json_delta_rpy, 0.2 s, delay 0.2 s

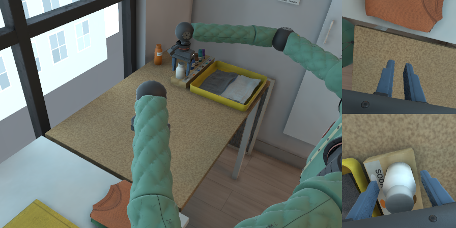R 867 -296 851, 0 0 -100, 100 0 0, 69. L 617 344 952, 0 0 -100, 100 0 0, 16. Base. Camera 225 941 1661, 38 -69 -62, -85 -52 6

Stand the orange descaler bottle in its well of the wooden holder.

{"right": {"position": {"x": 0.0, "y": -0.3, "z": 10.3}}}
